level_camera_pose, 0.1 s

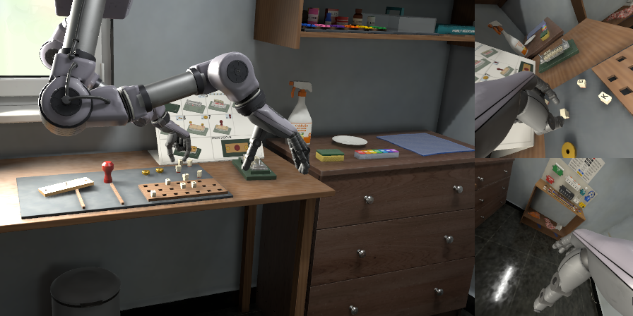R 96 341 1088, 0 100 0, 99 0 15, 96, tips 15 -12 123, 26 105 124, 5 106 125, -16 106 122, -40 102 103. L -173 551 1784, 0 100 0, -85 0 -53, 13, tips 15 -27 124, 22 -66 126, 5 -43 74, -11 -40 66, -27 -38 59. Base. Camera 1413, 2 29 96, 100 -6 0
R524585522500600500599500515096t500500500i500500500m500500500r500500500l500500500 L457638696500600500415500447013t500500500i500500500m500500500r500500500l500500500 B500500500

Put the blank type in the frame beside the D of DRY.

L456638696500600500415500447013
